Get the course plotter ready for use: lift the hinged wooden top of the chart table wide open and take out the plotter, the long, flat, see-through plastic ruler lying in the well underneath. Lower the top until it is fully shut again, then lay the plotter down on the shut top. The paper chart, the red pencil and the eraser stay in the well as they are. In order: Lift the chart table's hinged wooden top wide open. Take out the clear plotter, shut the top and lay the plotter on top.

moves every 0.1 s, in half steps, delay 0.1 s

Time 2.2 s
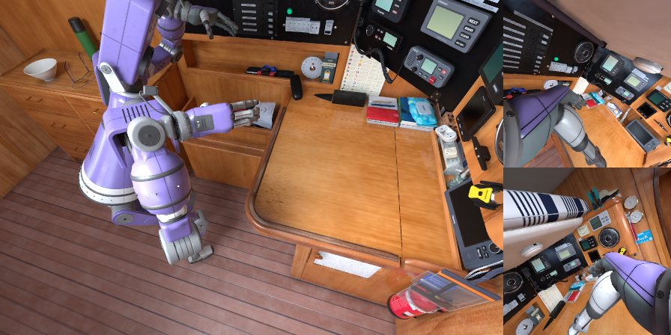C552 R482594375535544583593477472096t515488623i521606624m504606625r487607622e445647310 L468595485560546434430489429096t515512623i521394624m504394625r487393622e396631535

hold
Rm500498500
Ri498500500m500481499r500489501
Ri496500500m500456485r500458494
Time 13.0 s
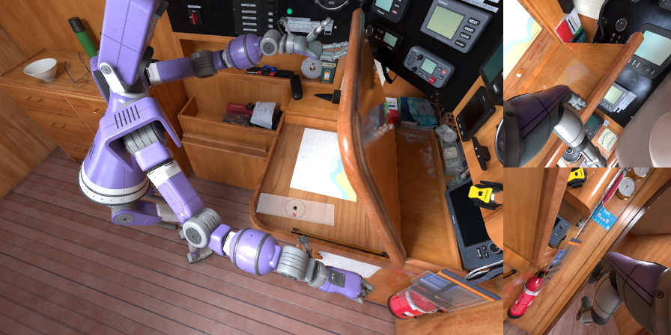C552 R561692289543589486585454473016t517525606i517569607m506543574r490540566e452671329 L562590455569442458433426492096t515512623i521395624m504394625r487393621e444624484

hold
Li502500500
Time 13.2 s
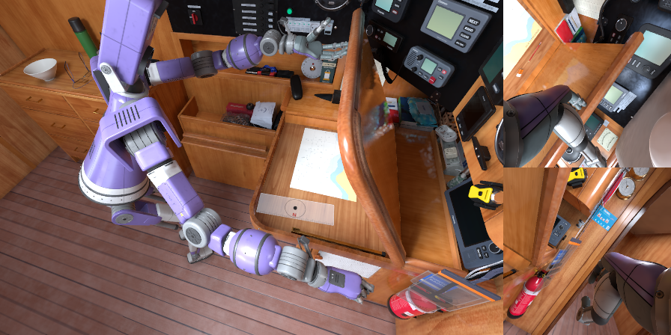C552 R561692289543589486585455473016t517525606i517569607m506543574r490540566e452671329 L562590455569441458433426492096t515512623i521395624m504394625r487393621e444624484

hold
R502502500
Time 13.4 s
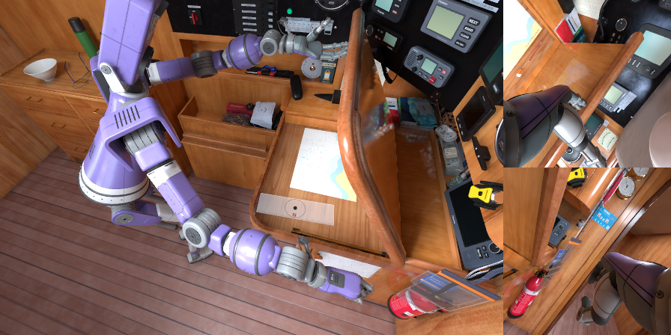C552 R561692289543589486585454473016t517525606i517569607m506543574r490540566e452671329 L562590455569442458433426492096t515512623i521395624m504394625r487393621e444624484

R496508520500500504500 Li502500500
R487518550502498508500
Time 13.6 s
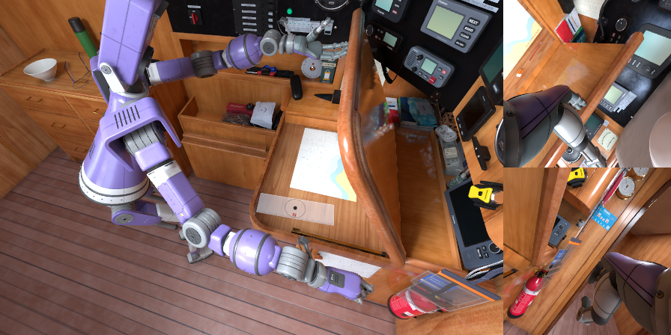C552 R561692289543589486585455473016t517525606i517569607m506543574r490540566e452671329 L562590455569442458433426492096t515512623i521395624m504394625r487393621e444624484

R479526578504498512500
R476532592504498514500 Li502499499
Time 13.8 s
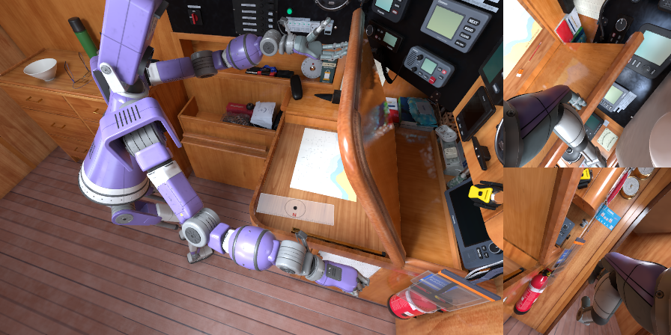C552 R559695295540591487587458474016t517525606i517569607m506543574r490540566e450674331 L562590455569442458433426492096t515512623i521395624m504394625r487393621e444624484

R474534598504498514500 Li502500499
R474534598504496514500 Li502501500
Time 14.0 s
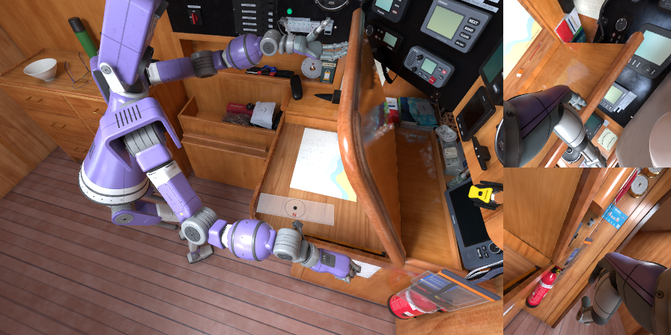C552 R556698305536593489589462474016t517525606i517569607m506543574r490540566e448678334 L562590455569442458433426492096t515512623i521394624m504394625r487393621e444624484

R474532596504496514500 Li502505502
R474532598504496516500 Li501507503
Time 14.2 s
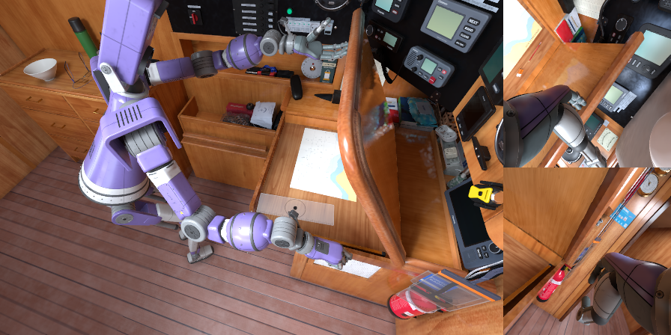C552 R553701316532594491591467474016t517525606i517569607m506543574r490540566e445683338 L562590455569441458433426492096t515512623i521394623m504394625r487393621e444624484

R474530596504498516500 Li501509503
R474528598504498516500 Li501509503
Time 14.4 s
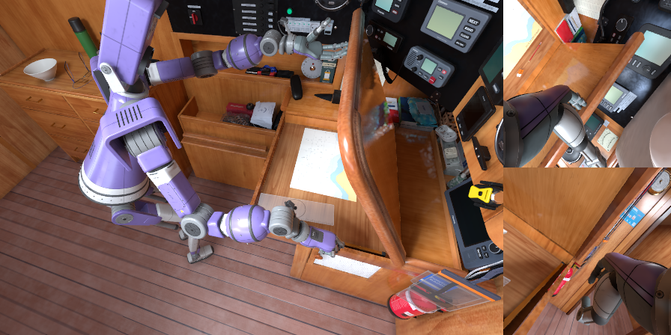C552 R549704326527596492593472475016t517525606i517569607m506543574r490540566e443686342 L563590455569442458433426492096t515512623i521396624m504394625r487393621e444624484

R474526596504496514500
R474526596504496514500
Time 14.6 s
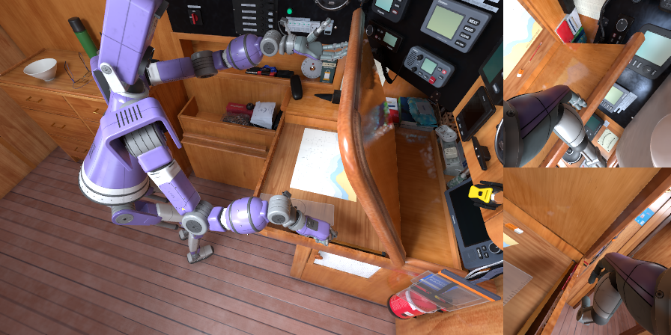C552 R546707336522597493594477475016t517525606i517569607m506543574r490540566e442689347 L563590455569442458433426492096t515512623i521397625m504394625r487393621e444624484

R472528599504496516500
R474526598504498516500
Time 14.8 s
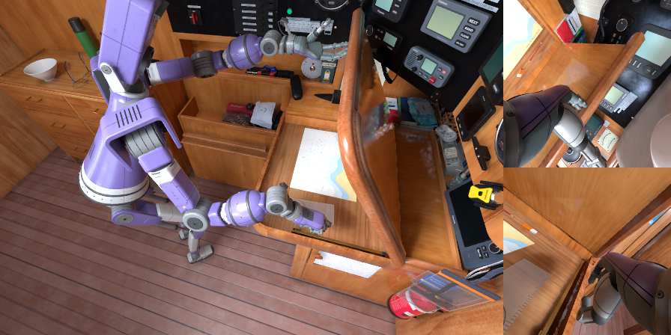C552 R543710346517598495595482476016t517525606i517569607m506543574r490540566e441691351 L563590455569442458433426492096t515512623i521398625m504394625r487393621e444624484

R474532596504498514500 Li502507501
R474540592504498514500 Li502506501
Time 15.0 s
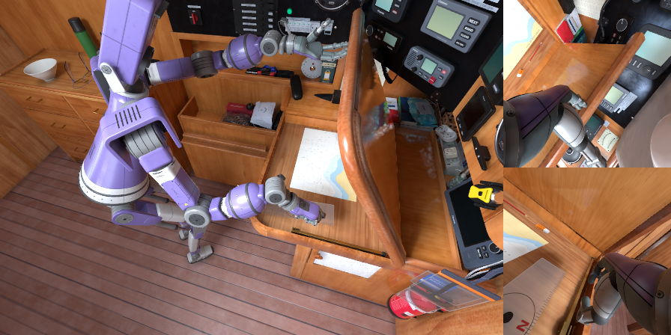C552 R540712357512599496596488476016t517525606i517569607m506543574r490540566e441692355 L563590455569442458433426492096t515512623i521398625m504394625r487393621e444624484

R478550582504496514500
R481556572504496514500
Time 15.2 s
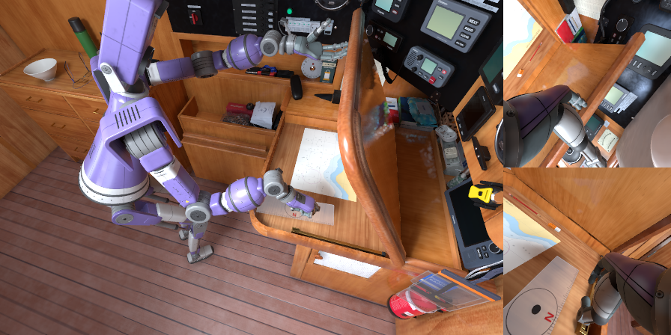C552 R537717366507600498597493477016t517525606i517569607m506543574r490540566e440694360 L563591455569442458433426492096t515512623i521398625m504394625r487393621e444625484

R485558554502498510500 Li501508502
R489554540502498506500 Li501509502
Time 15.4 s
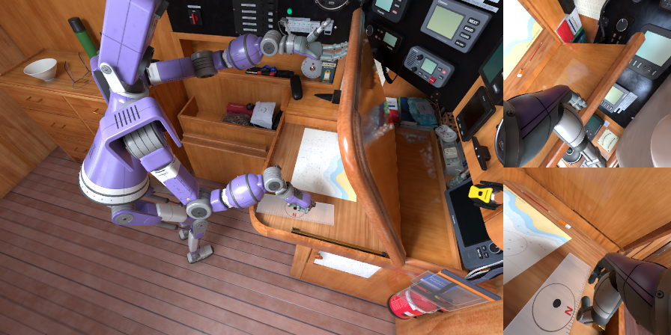C552 R535723373502600499598498478016t517525606i517569607m506543574r490540566e439695364 L563591455569442458433426492096t515512623i521398625m504394625r487393621e444625484

R493548528502500504500 Li501510502
R494542518e492500496 L500494494
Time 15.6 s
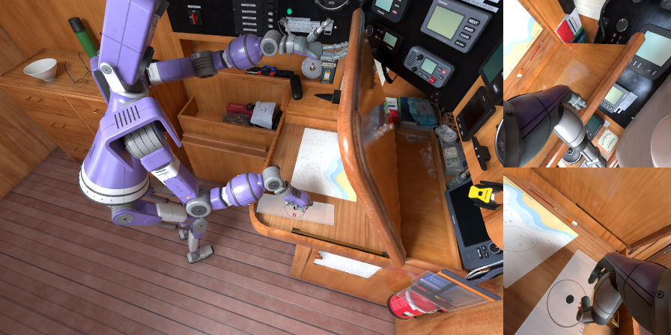C552 R534728377501600500598499479016t517525606i517569607m506543574r490540566e438696367 L563591455570442458433426492096t515512623i521398625m504394625r487393621e444625484

R496528512e496498486 Li501510503
L500494494500502496500
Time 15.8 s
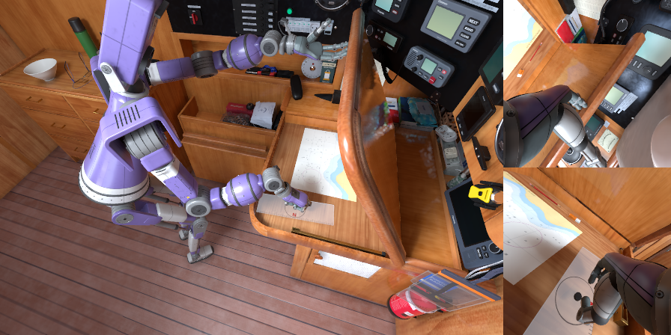C552 R533732379500600500598500478016t517525606i517569607m506543574r490540566e437696367 L563591455570442458433426492096t515512623i521399625m504394625r487393621e444624484

R500504500 L500494494
hold
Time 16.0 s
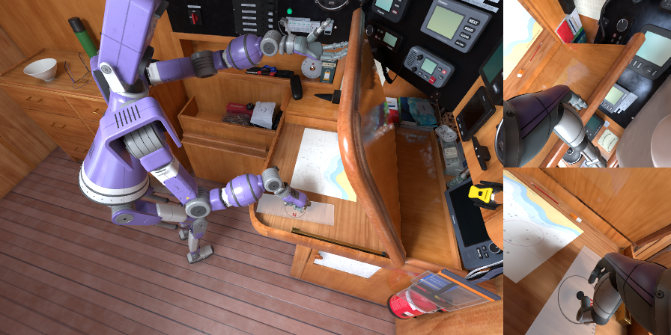C552 R533733379500600500598500478016t517525606i517569607m506543574r490540566e437696366 L563591455570442458433426492096t515512623i521400626m504394625r487393621e444624484

Li501507501
R498508502
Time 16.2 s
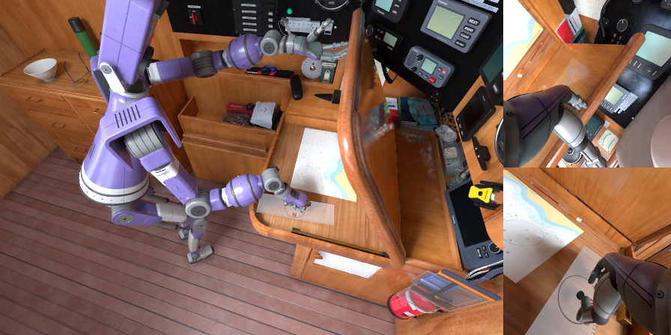C552 R533733379500600500598500478016t517525606i517569607m506543574r490540566e437696366 L563591455570442458433426492096t515512623i521400626m504394625r487393621e444624484

R496524506 Li501506501
R494534506
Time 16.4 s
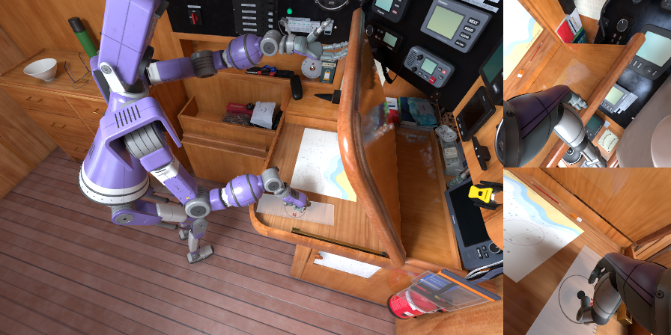C552 R533734380500600500598500478016t517525606i517569607m506543574r490540566e437696366 L563591455570442458434426492096t515512623i521400626m504394625r487393621e444624484

R498534502 Li501507502
R500524500
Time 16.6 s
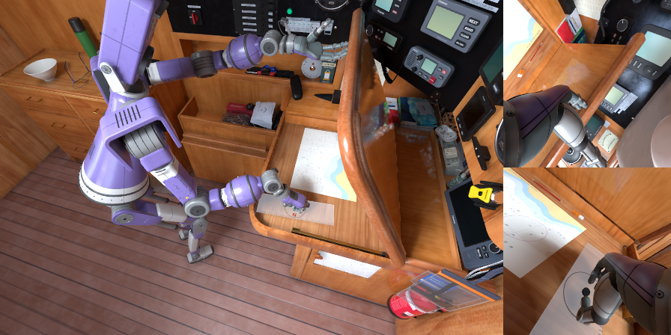C552 R533738380500600500598500478016t517525606i517569607m506543574r490540566e436696367 L563591455570442458433426492096t515512623i521400626m504394625r487393621e444624484

R500512500 Li501507501
Ri500500501 Li501507501
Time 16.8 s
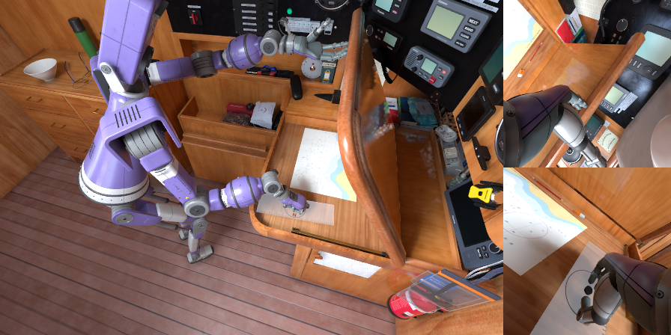C552 R533739380500600500598500478016t517525606i517568607m506543574r490540566e436697367 L563590455570442458433426492096t515512623i521399626m504394625r487393621e444624484

hold
Ri500501502
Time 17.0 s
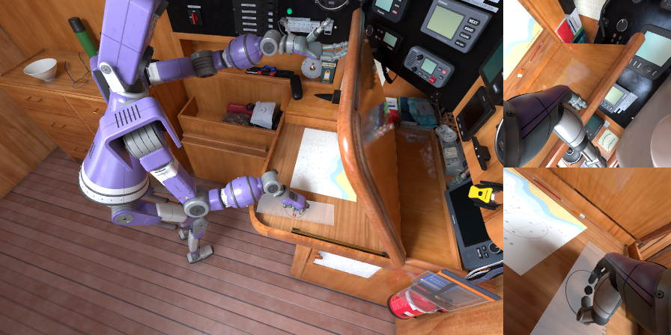C552 R533739380500600500598500478016t517525606i517568607m506543574r490540566e436697367 L563591455570442458433426492096t515512623i521400625m504394625r487393621e444624484

Rt501505500i500496501 Li501507502
Li501508502
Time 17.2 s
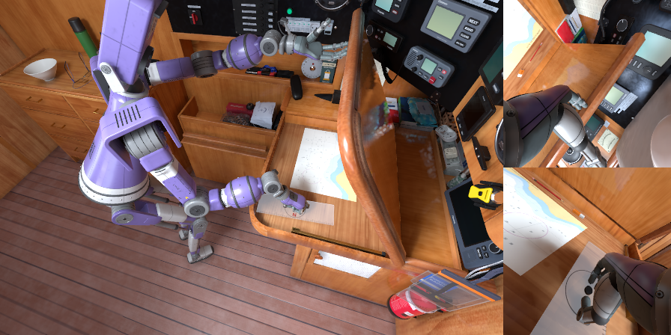C552 R533739380500600500598500478016t517525606i517568607m506543574r490540566e436697367 L563591455570442458433426492096t515512623i521400625m504394625r487393621e444624484

hold
Rt500502501i500496501 Li501509502
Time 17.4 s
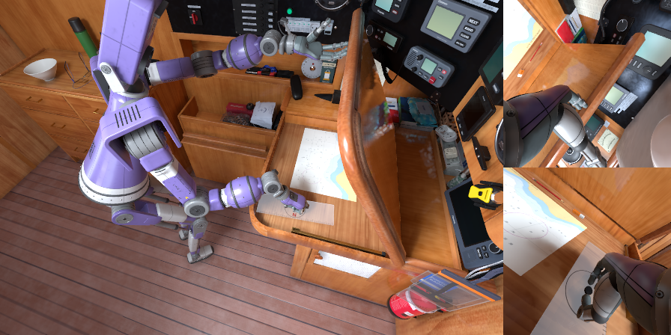C552 R533739380501600500598499478011t517529606i518565607m506543574r490540566e436697367 L563591455570442458433426492096t515512623i521400626m504394625r487393621e444624484

hold
Rt500502501i500496501
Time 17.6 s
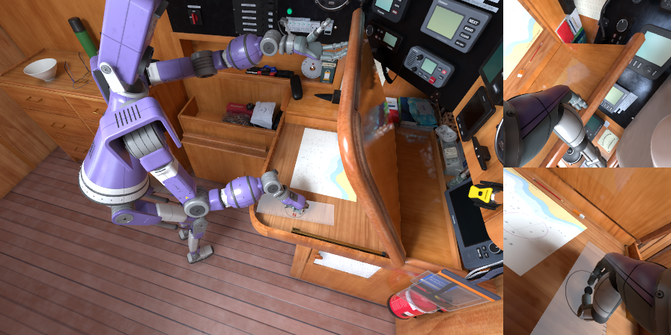C552 R533739380501600500598499478009t517530606i518564607m506543574r490540566e436697367 L563591455570442458433426492096t515512623i521400626m504394625r487393621e444624484

Rt500503500i500496500
Ri500496501 Li500508501
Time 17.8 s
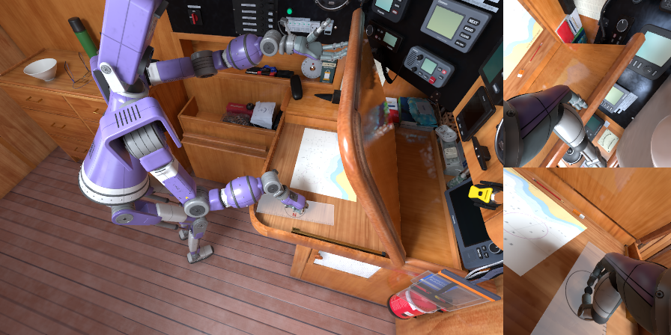C552 R533739380501600500598499478007t517531606i518562607m506543574r490540566e436697367 L563591455570442458433426492096t515512623i521401626m504394625r487393621e444624484

Rt500503500i500496501
Rt500503500i500501500
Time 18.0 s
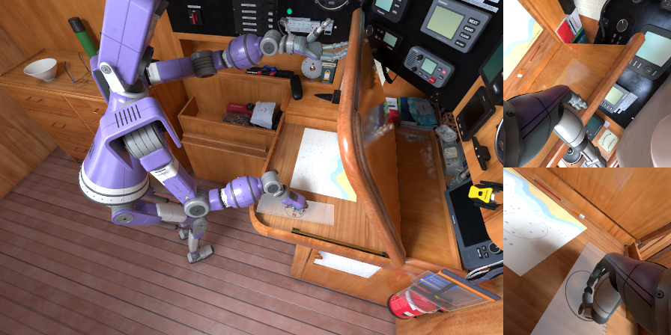C552 R533739380501600500598499478005t517532606i518560607m506543574r490540566e436697367 L563591455570442458433426492096t515512623i521401626m504394625r487393621e444624484

Rt500500499i500499499r500500499 Li500510502
Rt501503498i501496498m500500498r500500497
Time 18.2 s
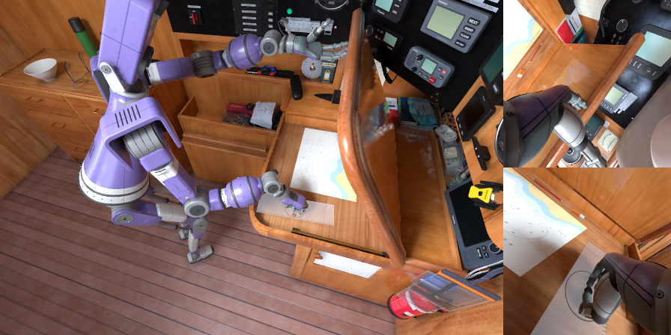C552 R533739380501600500598499478004t517534606i518561607m506543574r490540566e436697367 L563591456570442458433426492096t515512623i521401626m504394625r487393621e444624484

Rt501505497i501492497m500500497
Ri501493498m500500497r500500497 Li501508502
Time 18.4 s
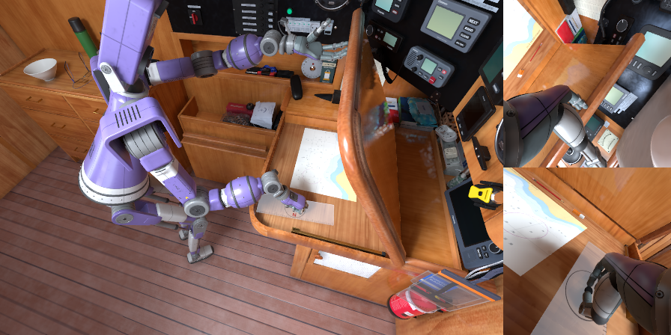C552 R533739380501600500598499478004t517533605i518560606m507544573r490540564e436697367 L563591456570442458433426492096t515512623i521403626m504394625r487393621e444624484

Rt501506498i501493498m500500497r500500497
Rm500500497 Li501506501
